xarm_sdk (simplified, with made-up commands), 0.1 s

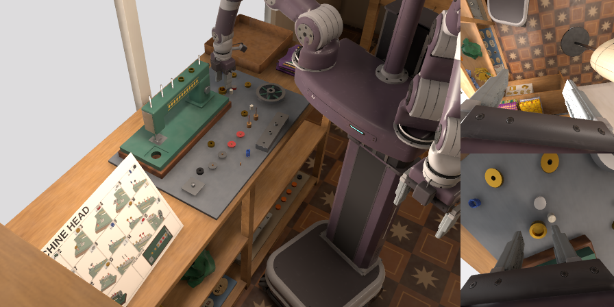R 82 -619 62, 0 -1 -100, -3 100 -1, 48. L 293 358 432, 0 0 -100, 0 100 0, 94. Base. Camera 946 574 1230, -41 -54 -73, -79 61 -1
right.set_servo_cartesian([81.8, -618.9, 62.0, -179.3, 0.1, -178.1])
right.set_gripper_position(434)
left.set_servo_cartesian([292.9, 358.0, 432.2, 180.0, 0.0, 180.0])
left.set_gripper_position(850)
base.move(0.0, 0.0, 0.0)

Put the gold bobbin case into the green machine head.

right.set_servo_cartesian([83.9, -619.0, 58.9, -179.3, 0.1, -178.0])
left.set_servo_cartesian([292.8, 358.3, 432.1, 180.0, -0.1, 180.0])
